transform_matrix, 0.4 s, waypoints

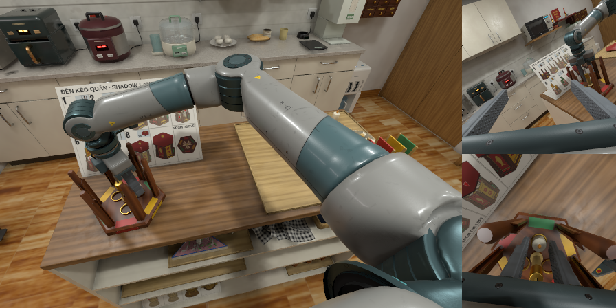R 605 42 57, 3 -9 -100, -96 -29 0, 40. L 465 475 292, 75 -66 -7, -64 -70 -31, 128. Base. Head -28 45. Camera 127 -35 581, 63 -33 -70, -46 -89 0
right matrix: 0.289 -0.957 0.027 0.605 -0.952 -0.290 -0.094 0.042 0.098 0.001 -0.995 0.057; gripper: 0.040
left matrix: -0.159 -0.644 0.749 0.465 -0.280 -0.698 -0.659 0.475 0.947 -0.315 -0.069 0.292; gripper: 0.128
base: 0.000 0.000 0.000
head: -0.480 0.778

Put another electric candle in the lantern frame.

right matrix: 0.297 -0.954 0.030 0.604 -0.950 -0.298 -0.094 0.036 0.099 -0.001 -0.995 0.197
left matrix: -0.159 -0.643 0.749 0.465 -0.281 -0.698 -0.659 0.475 0.946 -0.315 -0.069 0.292
